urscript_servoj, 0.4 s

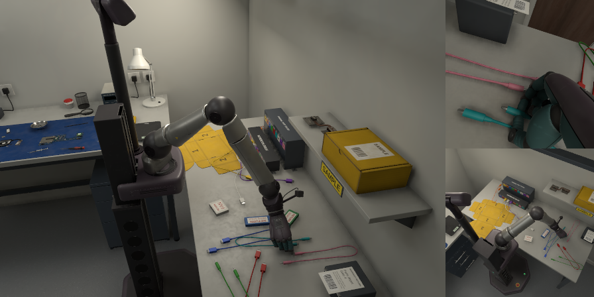R joints 34 55 5 95 88 -33 -20, 514 -363 845, 31 -7 -95, -22 -98 0, 2, tips 18 33 105, 19 55 107, 7 43 74, -10 40 66, -21 39 59. Torso joints 726. Base. Camera 152 -1165 1819, 13 84 -53, 98 -17 -4
servoj([0.5997, 0.9682, 0.0905, 1.6522, 1.5342, -0.5723, -0.3543])
rq_move(251)
set_thumb([0.018, 0.033, 0.105])
set_index([0.019, 0.055, 0.107])
set_middle([0.007, 0.043, 0.074])
set_ring([-0.010, 0.040, 0.066])
set_little([-0.021, 0.039, 0.059])
set_torso([0.726])
set_base([0.000, 0.000, 0.0000])

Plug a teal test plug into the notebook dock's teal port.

servoj([0.6016, 0.9575, 0.0935, 1.6584, 1.5431, -0.5728, -0.3646])
rq_move(255)
set_thumb([0.019, 0.049, 0.098])
set_index([0.021, 0.042, 0.099])
set_middle([0.007, 0.043, 0.069])
set_ring([-0.010, 0.040, 0.061])
set_little([-0.021, 0.039, 0.056])
set_base([0.000, 0.000, 0.0003])
